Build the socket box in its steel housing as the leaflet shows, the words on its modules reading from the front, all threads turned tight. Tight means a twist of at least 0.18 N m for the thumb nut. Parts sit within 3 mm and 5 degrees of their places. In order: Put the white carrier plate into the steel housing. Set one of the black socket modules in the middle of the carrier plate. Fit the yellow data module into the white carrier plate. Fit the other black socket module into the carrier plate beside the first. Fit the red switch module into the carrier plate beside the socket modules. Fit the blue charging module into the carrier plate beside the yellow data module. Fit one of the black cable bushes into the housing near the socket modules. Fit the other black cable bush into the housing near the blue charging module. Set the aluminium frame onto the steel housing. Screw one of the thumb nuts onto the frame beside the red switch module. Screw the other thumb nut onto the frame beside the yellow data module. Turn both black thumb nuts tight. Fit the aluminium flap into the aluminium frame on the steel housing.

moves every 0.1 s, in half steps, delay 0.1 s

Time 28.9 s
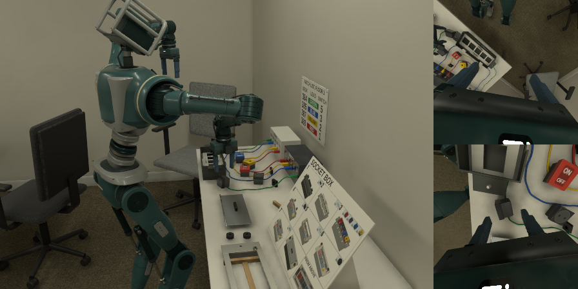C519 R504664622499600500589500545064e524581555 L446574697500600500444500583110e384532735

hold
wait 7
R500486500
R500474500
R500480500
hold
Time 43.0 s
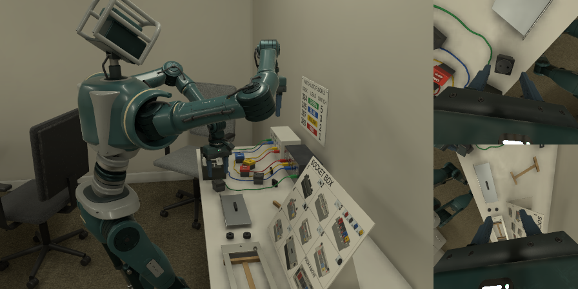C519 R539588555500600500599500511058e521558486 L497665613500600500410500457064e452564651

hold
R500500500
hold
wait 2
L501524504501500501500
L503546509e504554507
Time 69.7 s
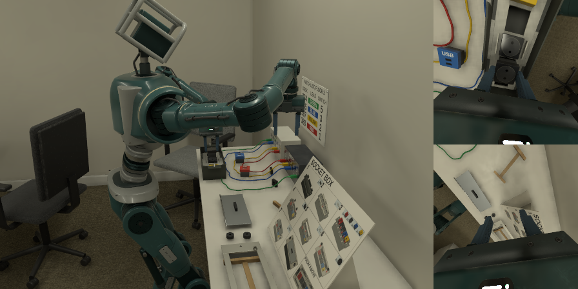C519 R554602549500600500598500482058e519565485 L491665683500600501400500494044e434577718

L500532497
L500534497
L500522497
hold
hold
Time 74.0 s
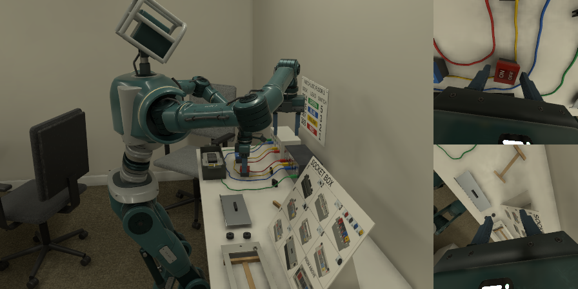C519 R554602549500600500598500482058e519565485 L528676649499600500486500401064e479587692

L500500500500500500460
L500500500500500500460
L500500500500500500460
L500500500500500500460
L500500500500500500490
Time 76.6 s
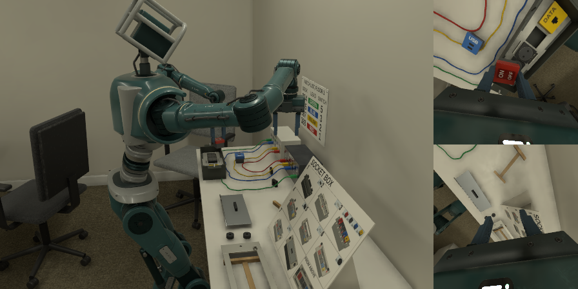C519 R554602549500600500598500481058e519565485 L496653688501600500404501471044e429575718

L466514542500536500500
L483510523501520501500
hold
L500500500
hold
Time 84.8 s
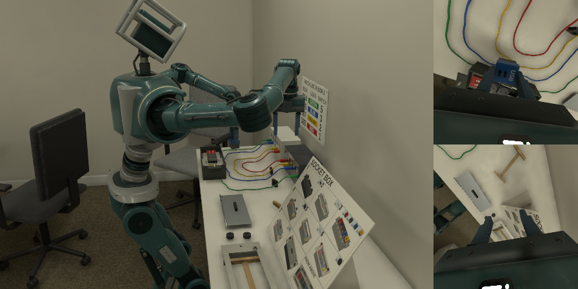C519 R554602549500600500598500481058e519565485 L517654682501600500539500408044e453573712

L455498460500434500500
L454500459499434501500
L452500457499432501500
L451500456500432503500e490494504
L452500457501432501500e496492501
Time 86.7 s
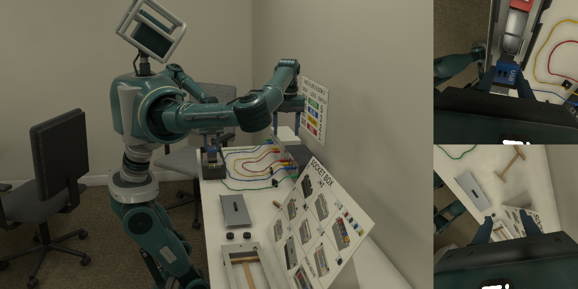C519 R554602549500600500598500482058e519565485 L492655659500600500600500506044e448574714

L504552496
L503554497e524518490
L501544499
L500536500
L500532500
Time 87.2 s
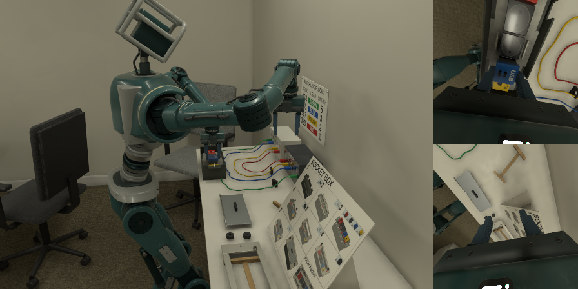C519 R554602549500600500598500481058e519565485 L492668659500600501600500506044e453579712

L500532500
L500532500
L500520500
hold
hold
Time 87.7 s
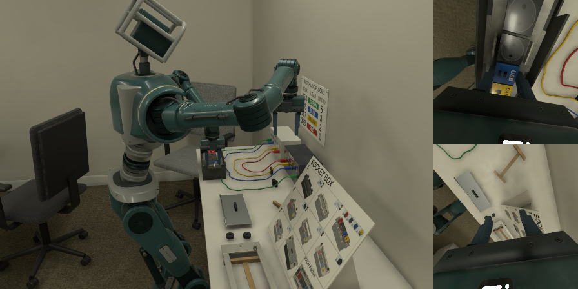C519 R554602549500600500598500482058e519565485 L492673659500600501600500506044e454582711

L500506500500500500511
hold
hold
hold
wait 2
L500464500
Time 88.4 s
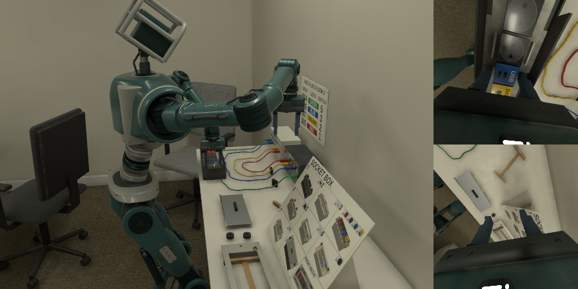C519 R554602549500600500598500481058e519565485 L492674659500600501600500506055e454583711

L504430496500500500473
Re500502500 L527424482500494500500e514460494
L551436466500490500500
L574462452500486500500
L585488444500482500500
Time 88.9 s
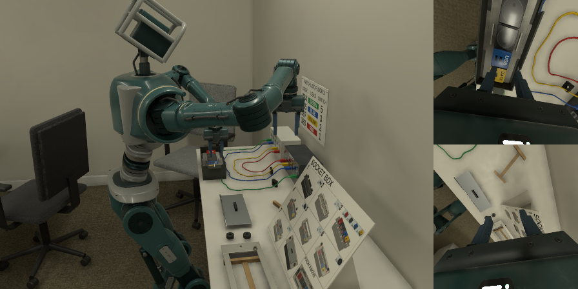C519 R554602549500600500598500482058e519565485 L500658654500600501599500511029e461575708

L589500440499480501500
L589500440499482501500
L589500440500482500500e570508434
L589500440499482499500e567504425
L589500440499482499500e560510424
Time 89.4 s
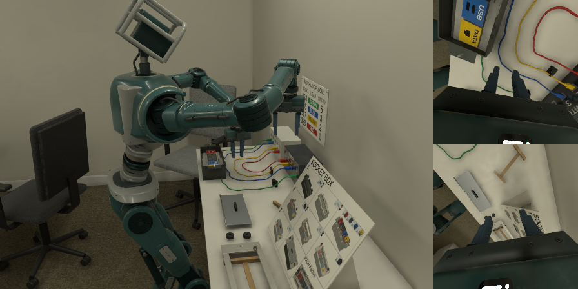C519 R554602549500600500598500482058e519565485 L525657638499600501596501529028e482577689

L589500443499482499500
L591500441499482499500
L587504443500482497500
L584518445500482497500
L574536452499484499500
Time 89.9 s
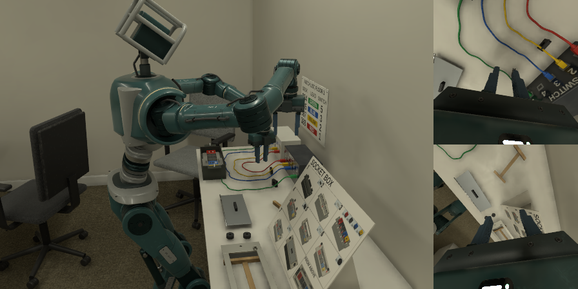C519 R554602549500600500598500482058e519566485 L549658622499600500589501545028e495584665

L547554471500490500500
L521562490
L506542500
L501514501
hold
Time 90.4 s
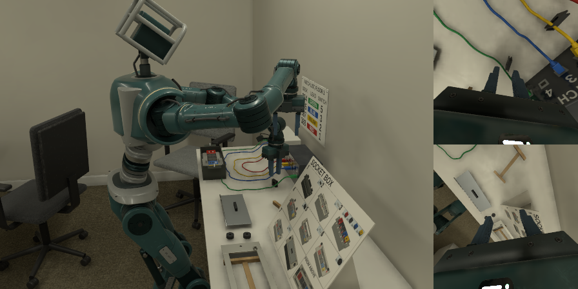C519 R554602549500600500598500482058e519566485 L558670617499600500587501550028e497592653

hold
hold
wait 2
L501520507500506497500
L504542513500512497500
L504548510
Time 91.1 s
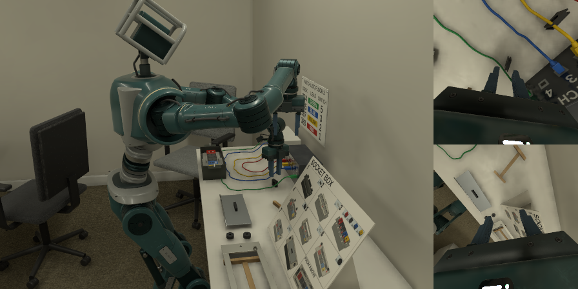C519 R554602549500600500598500482058e519566485 L558673618500600500588500547028e497595653

L501540501
L500524500
hold
hold
L500498500500500500472
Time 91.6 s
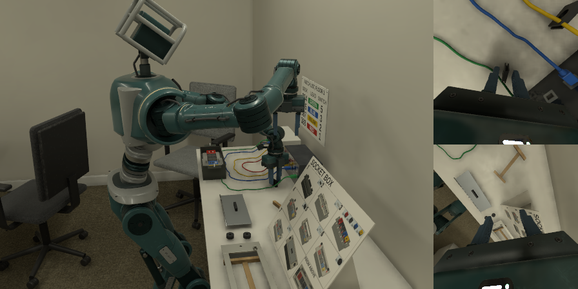C519 R554602549500600500598500481058e519566485 L558680619501600500589500545028e496598651

hold
hold
hold
hold
hold
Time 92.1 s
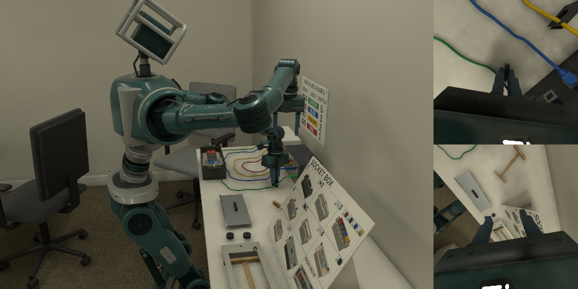C519 R554602549500600500598500482058e519566485 L558680619501600500589500545009e496598651

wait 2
L500468500
L497432503
L489414517500502500500
L474416534501504501500
L459438555500508500500
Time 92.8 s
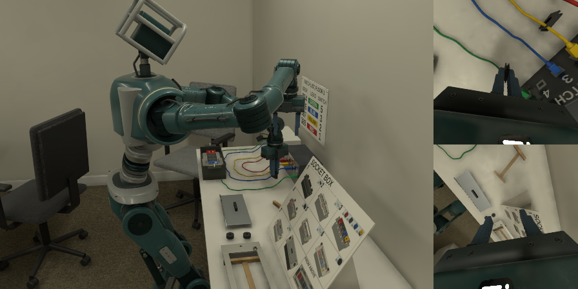C519 R554602549500600500598500482058e519566485 L557668620501600500589499545008e497590658

L444462572500514500500
L439486580499516501500
L437498584500514503500
L439502583501512501500
L437502584501514501500
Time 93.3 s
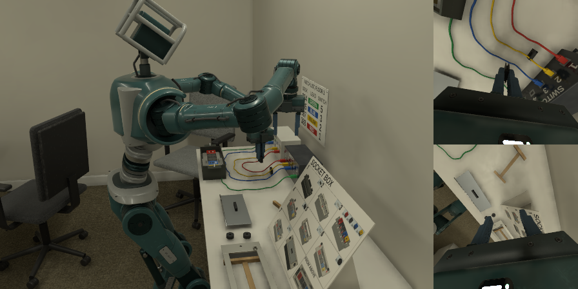C519 R554602549500600500598500482058e519566485 L541658641501600500594499534008e484580687

L436502583499514501500e436486575
L439502583500514500500e435486565
L439500583500514500500e430490560
L437502582501512501500e426494556
L437500584501512501500e419492552
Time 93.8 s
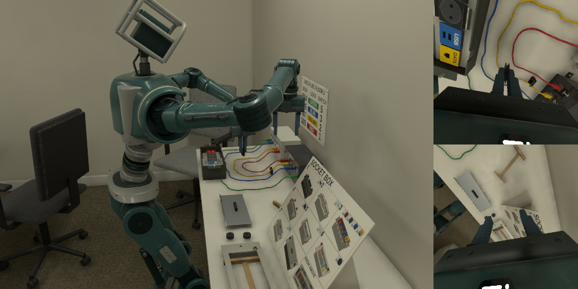C519 R554602549500600500598500481058e519565485 L525658661501600499598499522008e469577703

L436502583500514500500e416494546
L437500582499514501500
L442500580501512501500
L450508566501510501500
L464514546500508500500
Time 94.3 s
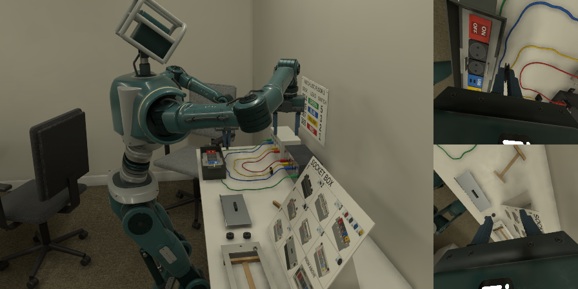C519 R554602549500600500598500482058e519565485 L507659685501600500600499509008e442577716

L481512524
hold
hold
hold
hold
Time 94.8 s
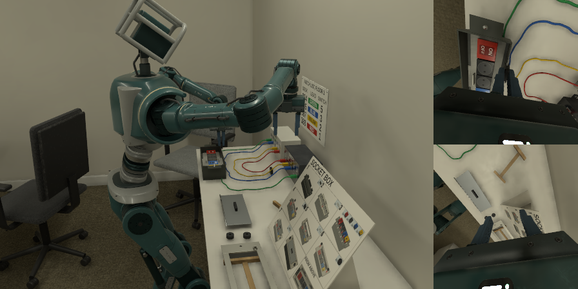C519 R554602549500600500598500481058e519565485 L503661690501600499600499506008e439578717

hold
L503500500
hold
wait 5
L499508499499500501500
L496518499
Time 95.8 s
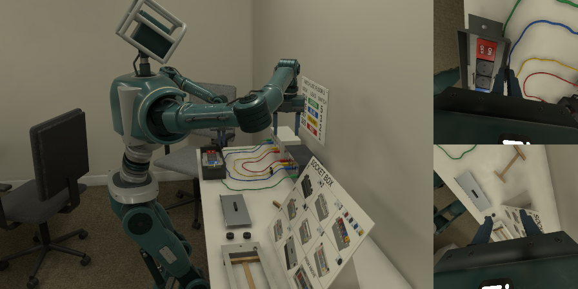C519 R554602549500600500598500482058e519565485 L503661690501600499600499507008e439578716

L496528499
L499532499
L499536499
L500534497
L500520497
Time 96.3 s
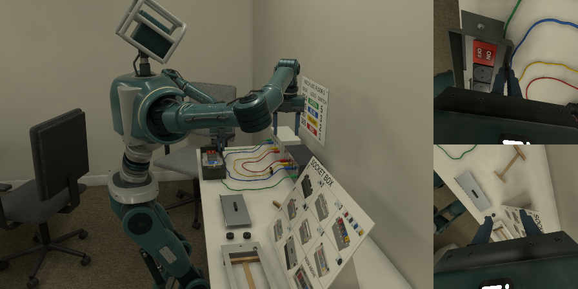C519 R554602549500600500598500482058e519565485 L503669690500600499600500507008e442581716

hold
L500506497
hold
L500506497497500500514
hold
hold
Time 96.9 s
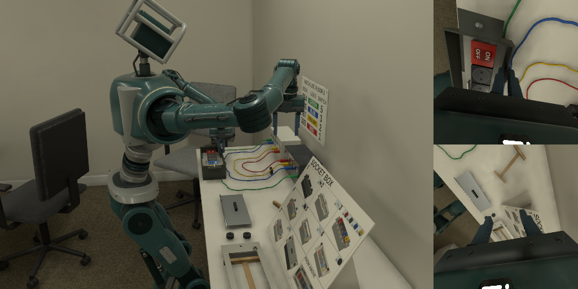C519 R554602549500600500598500482058e519565485 L503670689500600498600500506014e442581716

hold
hold
hold
hold
hold
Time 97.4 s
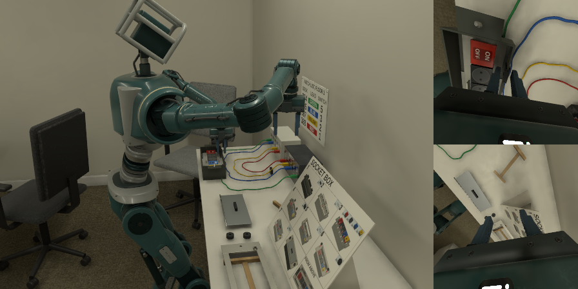C519 R554602549500600500598500481058e519565485 L503670689500600498600500507022e442582716

L503464500
Re500498500 L509432494501500501506e496470501
L536434473e527472493
L561456454e564480479
L578480442
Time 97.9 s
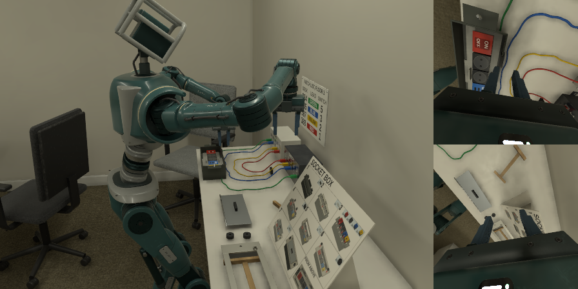C519 R554602549500600500598500482058e519565485 L508658685500600498600500507028e443577716

L587494437
L587500434
L587500434501500499500
L585500435
L585502435
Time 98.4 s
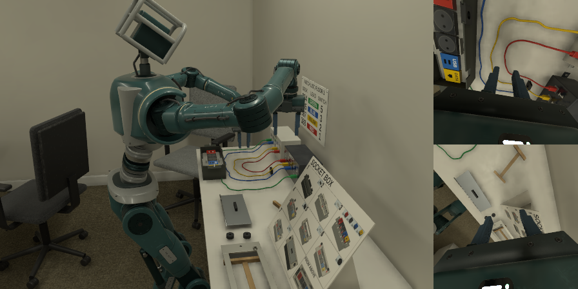C519 R554602549500600500598500482058e519565485 L534657667499600499600501507028e472578700

L588500435
L587504437
L581518440
L572536445
L545554466
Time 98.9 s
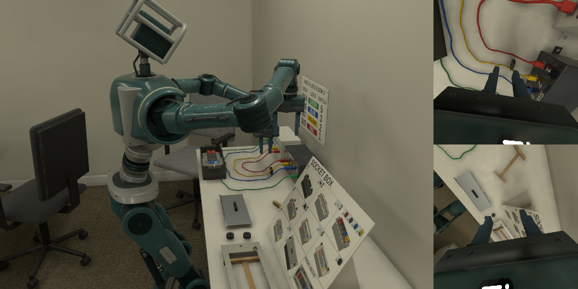C519 R554602549500600500598500482058e519565485 L555660652499600499600501506028e488583682

L518562487
L506542500
L501514501
hold
hold
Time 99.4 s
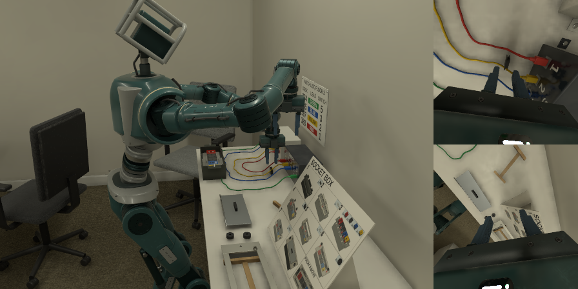C519 R554602549500600500598500482058e519565485 L559669649500600500600500506028e492591671

hold
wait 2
L501520507
L501542513501498499500
L500548508
L500542503
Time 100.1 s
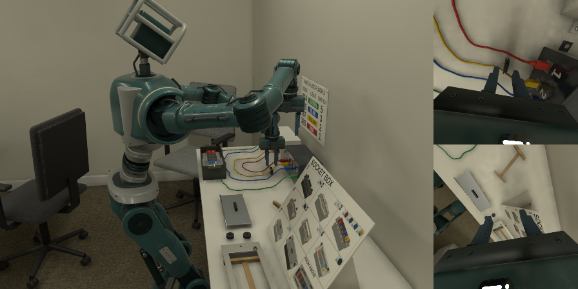C519 R554602549500600500598500481058e519566485 L559675650500600500600500507028e492595670

L500524500
L500508500
hold
L500500500500500500472
hold
hold
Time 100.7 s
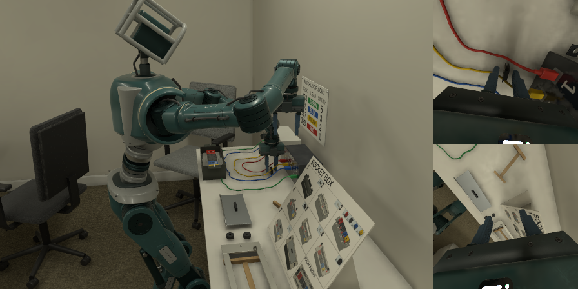C519 R554602549500600500598500481058e519565485 L559679651501600500600499507023e492597668

hold
hold
hold
hold
hold
L482480501
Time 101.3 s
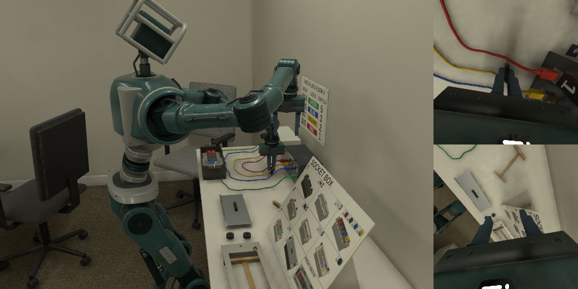C519 R554602549500600500598500481058e519565485 L559679651501600500600499507008e492597668

L456458504
L431454509
L409462511e457446585
L400466509500502503500
L398466511
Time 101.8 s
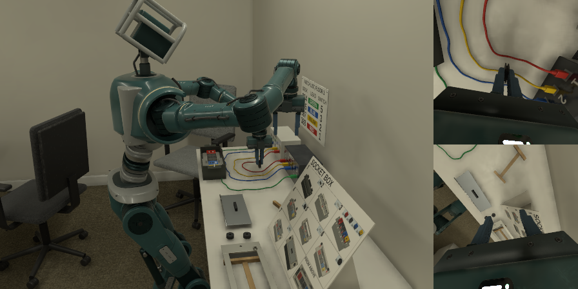C519 R554602549500600500598500482058e519565485 L543670652501600500600499507008e485587685

L398468511
L401468511
L400468509
L401468511501502501500
L419480509
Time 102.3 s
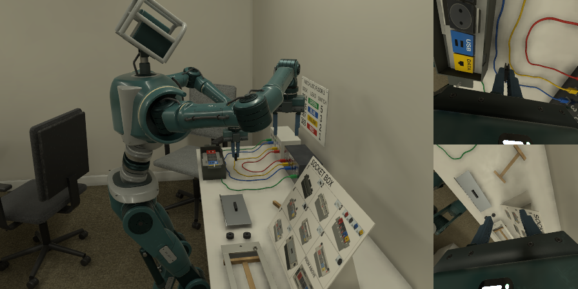C519 R554602549500600500598500481058e519565485 L515661654501600500600499506008e470577702

L443496505
L469502503
hold
hold
hold
hold
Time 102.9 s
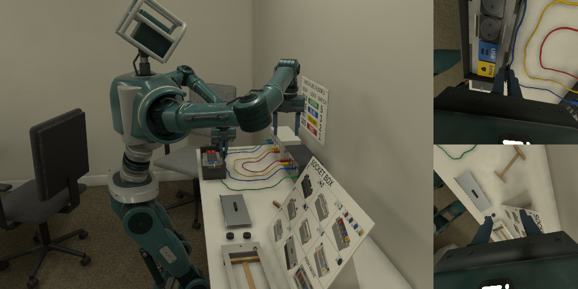C519 R554602549500600500598500481058e519565485 L505660655500600501600500506008e462576707

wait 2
L501512501
L501524501
L501532501499498501500e507512496
L500532500e510512496
L500534500500500500500e509512494
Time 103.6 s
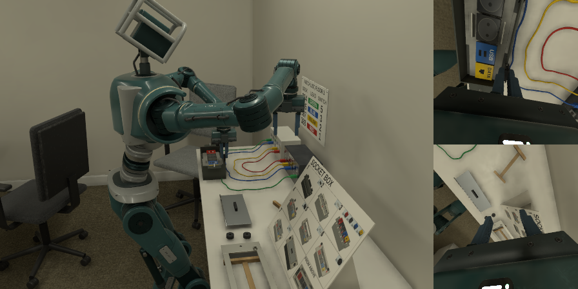C519 R554602549500600500598500482058e519565485 L505665655499600500600501506008e463578707

L500534500
L500522500
hold
hold
L500508500500500500514
hold
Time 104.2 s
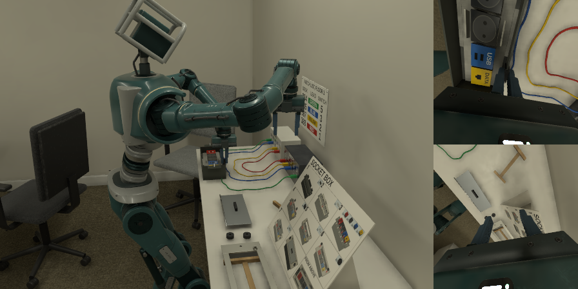C519 R554602549500600500598500482058e519565485 L505669655500600500600500506008e464580706

hold
hold
hold
hold
hold
hold
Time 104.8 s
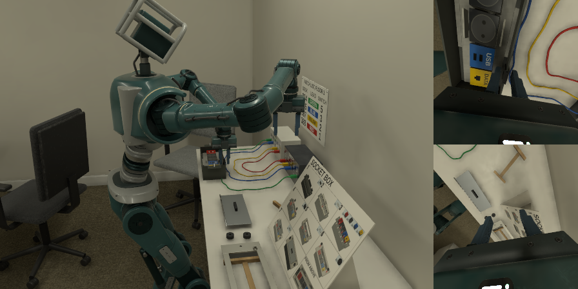C519 R554602549500600500598500481058e519565485 L505671655500600500600500506022e464581706

hold
hold
hold
L500464500500500500526
L500430500
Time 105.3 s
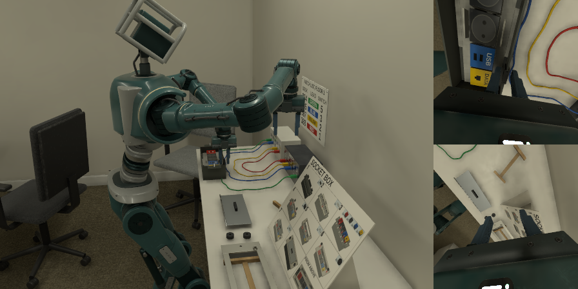C519 R554602549500600500598500481058e519565485 L505668655500600500600500506023e463579706

L500420500
L500430500
L500460500
L500488500
hold
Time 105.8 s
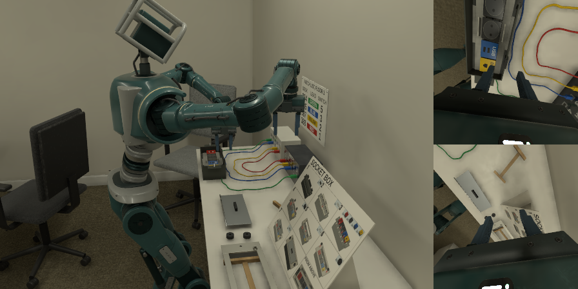C519 R554602549500600500598500482058e519565485 L505653655500600500600500506048e460573708

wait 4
L500502500
hold
hold
hold
B500499498
B500496493
B499491486
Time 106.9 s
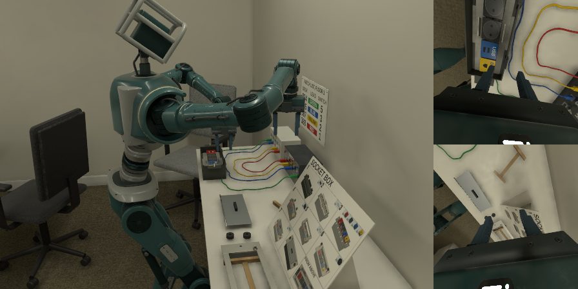C519 R554602549500600500598500481058e518565484 L506654654500600500600500506048e462573707

B497487479
B496483472
B496479465
B496476459
B495473454
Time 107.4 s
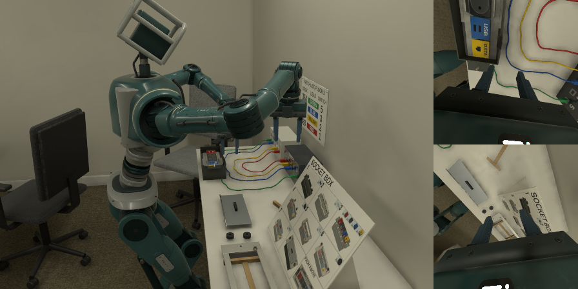C519 R551602530500600500596500473058e510565469 L513654640500600500600500497048e473573697

B493470449
B493467445
B492465441
B492464439
B492463437
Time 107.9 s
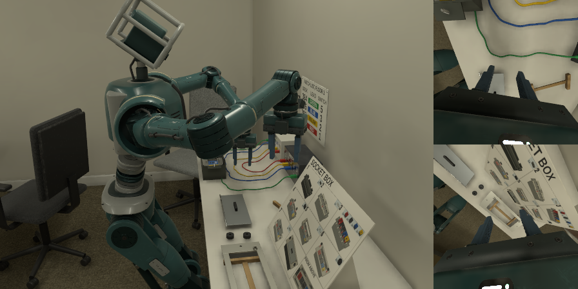C519 R538602485500600500588500452058e481565432 L524654601500600500597500475048e500573661

B492463437
B492463437
B492463438
B492465440
B492467443
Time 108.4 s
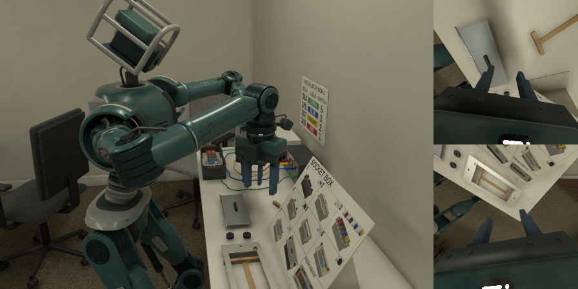C519 R516602445500600500575500434058e453565407 L527654561500600500589500455048e515573629

B493469447
L499500501 B494471452
B495474457
B496478462
B497482468
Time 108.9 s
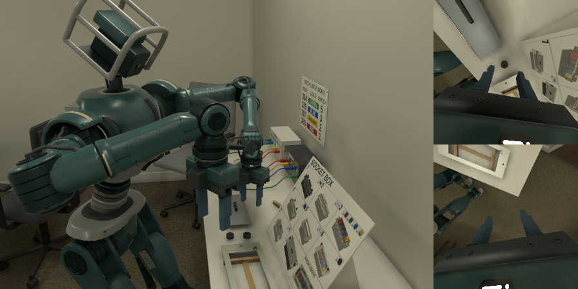C519 R488602414500600500561500421058e419565389 L522654525500600501579500438048e524573595

B497485475
B498489483
B499494490
hold
hold
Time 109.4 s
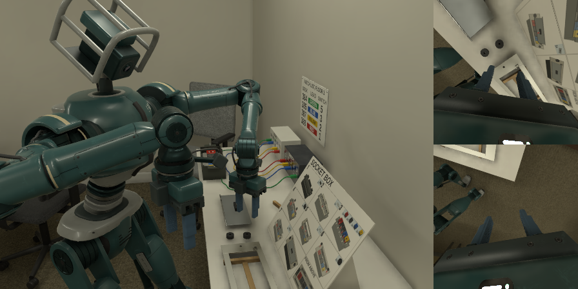C519 R474602402500600501554500416058e404565383 L518654510500600501573500432048e525573579

hold
hold
L499502476500524500500
L499506450500550500500
L499508436500562500500
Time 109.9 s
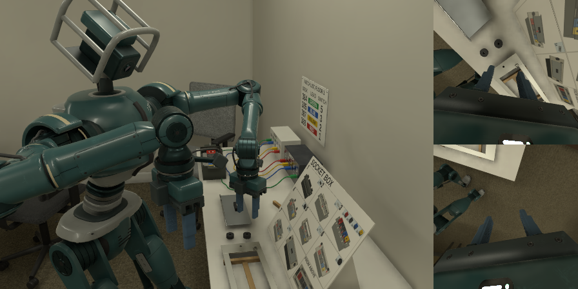C519 R475602403500600500554500416058e404565383 L518654507500600500564500423048e527573574

L499508431500568500500
L499508431500570500500
L499508431499570499500e500504429
L499510431497570500500e498504435
L499510428499572501500
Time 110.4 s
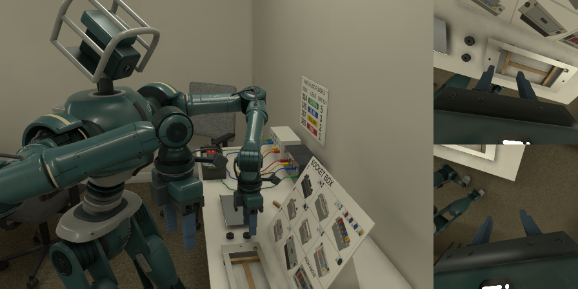C519 R475602402500600500554500416058e404565383 L518656490500600501512501401048e528575559

L499508428500572500500
L499508431499570499500
L499508431497570500500
L498508432497570500500
L499508431499572499500
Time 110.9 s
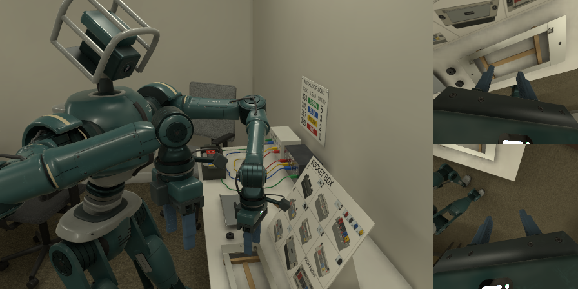C519 R475602402500600500554500416058e404565383 L518659469500600500442500419048e524580537

L499508431499572499500
L499508431500570500500
L499510431500568500500
L499508436497564500500
L499506448497554500500
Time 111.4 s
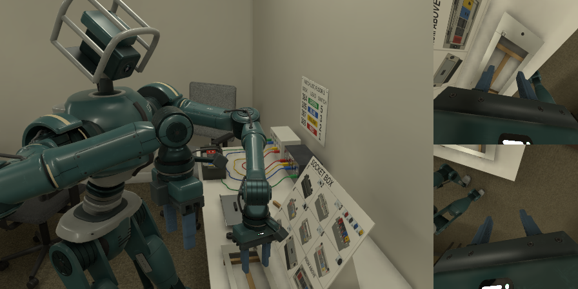C519 R475602402500600500554500416058e404565383 L518661452500600501406500465048e517585523

L499504470499532499500
hold
L503500500
L501500501500500500500
hold
